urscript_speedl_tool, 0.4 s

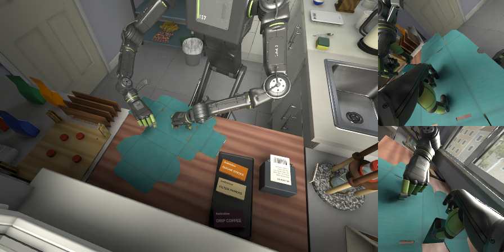R -185 708 476, 22 93 -30, 57 -37 -73, 29, tips 18 17 107, 16 78 108, 6 44 74, -10 40 66, -22 39 60. L -47 770 512, -2 100 -1, 90 2 -44, 29, tips 16 -16 107, 16 -78 107, 6 -44 74, -10 -40 66, -21 -39 60. Base. Camera 770, -1 83 55, 100 1 0

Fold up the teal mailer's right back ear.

speedl(in_tool([0.024, 0.029, 0.109, -0.01, -0.01, -0.01]), a=5) # right
rq_move(174) # right
set_thumb([-0.003, -0.002, 0.000]) # right
set_index([0.000, 0.000, 0.000]) # right
set_middle([0.000, 0.000, 0.000]) # right
set_ring([0.000, 0.000, 0.000]) # right
set_little([0.000, 0.000, 0.000]) # right
speedl(in_tool([0.000, 0.000, 0.000, 0.00, 0.00, 0.00]), a=5) # left
rq_move(169) # left
set_thumb([0.002, 0.003, 0.000]) # left
set_index([0.000, 0.000, 0.000]) # left
set_middle([0.000, 0.000, 0.000]) # left
set_ring([0.000, 0.000, 0.000]) # left
set_little([0.000, 0.000, 0.000]) # left
set_base([0.000, 0.000, -0.002])
